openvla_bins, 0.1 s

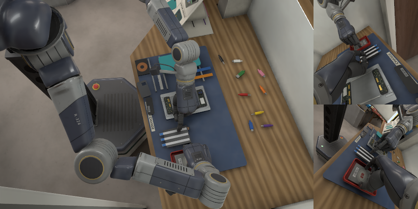R 110 189 878, 4 37 93, -22 -90 37, 30, tips 15 16 125, 15 77 125, 6 44 71, -10 40 62, -22 40 56. L 77 32 940, -11 44 89, -22 -88 41, 0, tips 33 -78 95, 29 -110 121, 5 -40 64, -10 -37 59, -22 -37 54. Base. Camera 920, -4 -37 -93

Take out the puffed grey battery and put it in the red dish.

128 128 127 128 128 128 81 128 128 128 128 128 128 128 128 128 128 127 130 128 128 129 128 128 128 128 128 128 0 128 128 128 128 128 128 128 128 128 128 128 128 128 128 128 128 128 128
